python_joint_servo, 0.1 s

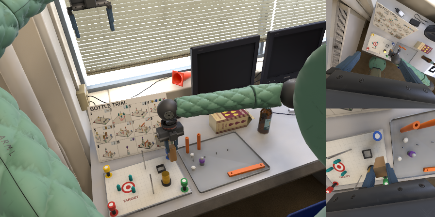R joints 76 35 -86 103 78 -89 75, 755 -74 883, 0 0 -100, -12 -99 0, 29. L joints 120 23 -96 65 -68 106 -135, 898 104 1414, 0 0 -100, 0 -100 0, 110. Torso joints 679. Base. Camera 67 251 1585, 77 -34 -54, -46 -88 -10
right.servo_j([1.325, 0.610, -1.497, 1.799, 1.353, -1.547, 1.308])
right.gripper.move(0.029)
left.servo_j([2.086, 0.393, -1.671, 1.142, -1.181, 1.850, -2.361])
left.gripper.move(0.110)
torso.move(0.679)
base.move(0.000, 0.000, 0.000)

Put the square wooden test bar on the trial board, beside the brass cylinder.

right.servo_j([1.320, 0.526, -1.507, 1.713, 1.338, -1.529, 1.343])
right.gripper.move(0.017)
left.servo_j([2.086, 0.394, -1.670, 1.144, -1.181, 1.850, -2.361])
